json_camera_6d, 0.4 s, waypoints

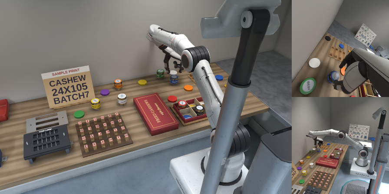R 181 -167 1558, 0 80 60, 99 -7 9, 34, tips 21 28 176, 22 104 178, 9 62 105, -14 57 93, -30 56 84. Camera 914, 1 -79 -61
{"arm": {"position": [0.181, -0.167, 1.558], "rotation": [-0.111, -0.596, 0.795, 0.994, -0.066, 0.089], "gripper": 0.034, "thumb": [0.021, 0.028, 0.176], "index": [0.022, 0.104, 0.178], "middle": [0.009, 0.062, 0.105], "ring": [-0.014, 0.057, 0.093], "little": [-0.030, 0.056, 0.084]}}

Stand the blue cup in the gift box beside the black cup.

{"arm": {"position": [0.180, -0.134, 1.582], "rotation": [-0.110, -0.604, 0.789, 0.994, -0.063, 0.091], "gripper": 0.038, "thumb": [0.021, 0.025, 0.176], "index": [0.021, 0.107, 0.178], "middle": [0.009, 0.062, 0.106], "ring": [-0.014, 0.057, 0.093], "little": [-0.030, 0.056, 0.084]}}
